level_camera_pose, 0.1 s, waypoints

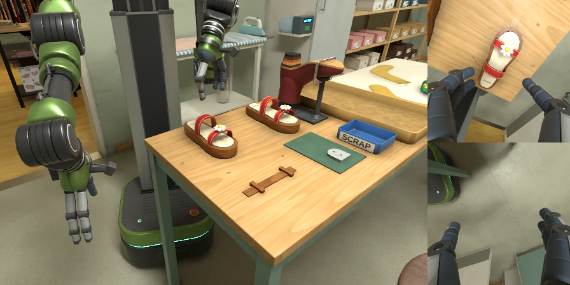R -295 453 477, 0 100 0, 21 0 -98, 126, tips 0 -75 146, 12 74 147, -12 74 147. L -11 272 785, 0 100 0, -48 0 -87, 79, tips 0 49 145, 12 -47 147, -12 -47 147. Base. Camera 455, -1 50 87, 100 1 0
R426613369500600500521500402126t500500500i500500500m500500500 L497568446500600500452500413079t500500500i500500500m500500500 B500500500

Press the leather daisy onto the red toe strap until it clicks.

L496566447499600500450500413079t500499500 B501500500
